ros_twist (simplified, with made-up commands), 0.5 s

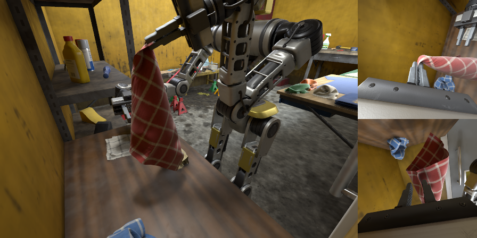R 556 23 1022, 10 99 -12, -99 11 0, 26. L 529 154 1250, 85 -31 -42, -44 -2 -90, 2. Base. Camera 685 517 1269, -45 -76 -46, -85 52 -2

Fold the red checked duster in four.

right_twist: {linear: {x: 0.018, y: 0.047, z: -0.009}, angular: {x: 0.05, y: 0.00, z: 0.18}}
right_gripper: {position: 0.026}
left_twist: {linear: {x: 0.000, y: 0.000, z: 0.000}, angular: {x: 0.00, y: 0.00, z: 0.00}}
left_gripper: {position: 0.000}
cmd_vel: {linear: {x: 0.000, y: 0.000}, angular: {z: 0.000}}
